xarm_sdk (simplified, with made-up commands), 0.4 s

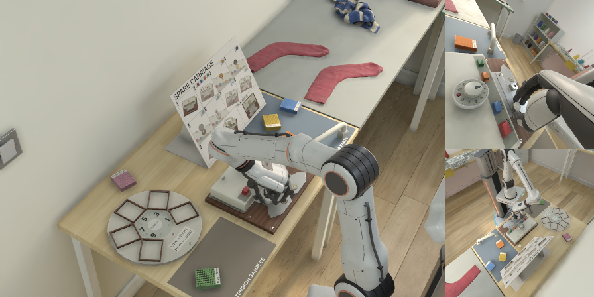R 344 -329 46, 0 -1 -100, -96 -27 0, 24, tips 16 46 175, 35 90 178, 10 93 178, -15 61 80, -31 59 72. Base. Camera 277 847 1391, 12 -71 -70, -98 -19 1
arm.set_servo_cartesian([343.8, -329.2, 45.6, 179.8, -0.5, -74.2])
arm.set_gripper_position(152)
arm.move_thumb(15.7, 45.6, 175.2)
arm.move_index(35.1, 89.8, 177.8)
arm.move_middle(10.0, 92.5, 178.1)
arm.move_ring(-14.7, 60.6, 79.7)
arm.move_little(-31.2, 59.2, 72.3)
base.move(0.0, 0.0, 0.0)

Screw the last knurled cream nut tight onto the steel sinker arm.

arm.set_servo_cartesian([354.8, -351.8, 92.4, 182.1, -7.1, -67.8])
arm.set_gripper_position(191)
arm.move_thumb(19.3, 40.5, 176.2)
arm.move_index(34.1, 92.7, 177.8)
arm.move_middle(9.4, 93.6, 177.8)
arm.move_ring(-13.7, 58.9, 85.3)
arm.move_little(-31.3, 57.5, 76.9)
base.move(-0.2, -0.2, 0.0)
